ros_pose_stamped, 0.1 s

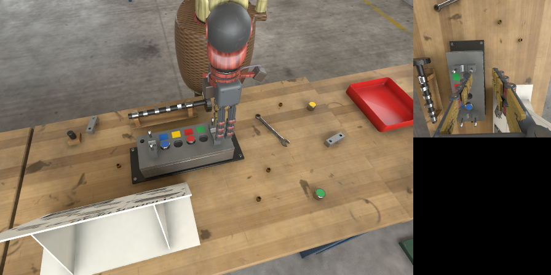R 626 88 197, 1 0 -100, 92 38 1, 44. Base. Camera 1027 107 705, -57 -8 -82, -14 99 -1
pose: {position: {x: 0.6258, y: 0.0879, z: 0.1974}, orientation: {x: 0.557, y: 0.831, z: 0.002, w: 0.006}}
gripper: {position: 0.0442}
base: {forward: 0.0000, left: 0.0000, turn_left: 0.000}

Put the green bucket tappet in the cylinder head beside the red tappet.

pose: {position: {x: 0.6420, y: 0.1550, z: 0.1982}, orientation: {x: 0.557, y: 0.831, z: 0.004, w: 0.004}}
